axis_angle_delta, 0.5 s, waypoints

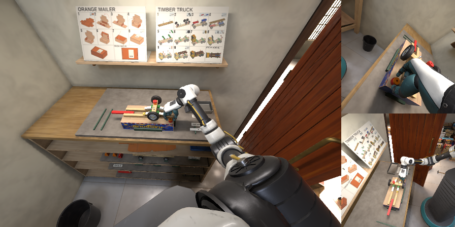R 485 -317 118, 0 1 -100, 58 82 0, 16, tips 15 26 124, 15 69 125, 6 44 70, -10 40 65, -22 40 57. Base. Head -33 46. Camera 60 -48 689, 59 -37 -72, -54 -84 0

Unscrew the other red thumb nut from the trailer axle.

position: 0.1 0.0 6.0; rotation: 0.09 -0.04 -1.00 0.3; gripper: 1.6; thumb: 0.0 0.0 0.0; index: 0.0 0.0 0.0; middle: 0.0 0.0 0.3; ring: 0.0 0.0 0.1; little: 0.1 -0.1 0.3
base: 0.0 0.0 0.0
